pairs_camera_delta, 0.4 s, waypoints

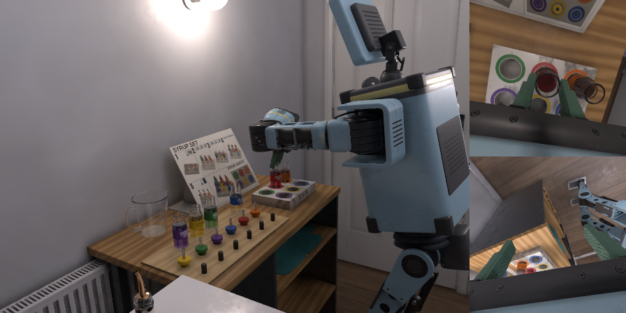R 588 -117 1767, -13 99 8, 68 15 -71, 110. L 174 33 1658, -21 88 43, 56 -25 79, 36. Base. Camera 1470, -5 -96 -26

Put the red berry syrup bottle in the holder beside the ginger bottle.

R: position x=+0 y=+0 z=+0 | L: position x=+1 y=+10 z=+2 grip=-36
